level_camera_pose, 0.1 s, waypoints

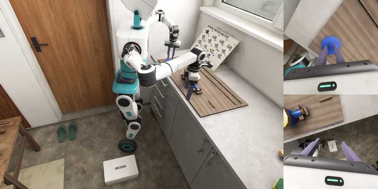R 291 660 752, 1 100 0, -13 0 -99, 95. L 273 750 1325, 0 100 0, 93 0 -38, 28. Base. Camera 1719, 1 67 74, 100 -2 0
R573665438501600500487500401095 L568688581500600500593500462028 B500500500

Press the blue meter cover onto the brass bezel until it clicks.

R573665438501600499487500401095 L568694581500600500592500460028
